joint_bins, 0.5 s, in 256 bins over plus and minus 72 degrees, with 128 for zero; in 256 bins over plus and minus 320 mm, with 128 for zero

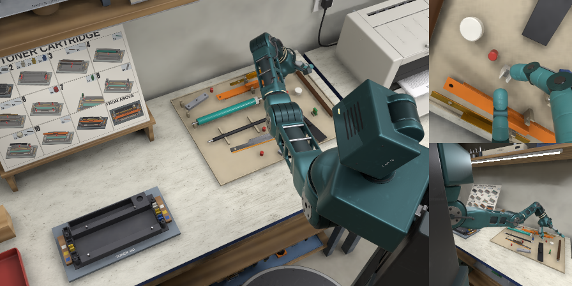R joints 48 65 40 -44 -87 -114, 426 -520 48, -6 -11 -99, 48 87 -12, 94, tips 0 -122 127, 19 11 153, -19 11 152. Torso joints 496. Base. Camera 36 581 1252, 30 -51 -80, -85 -53 3

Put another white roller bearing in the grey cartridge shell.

128 128 123 127 132 132 162 128 128 128 128 128 128 128 128 128 128 128 128 128
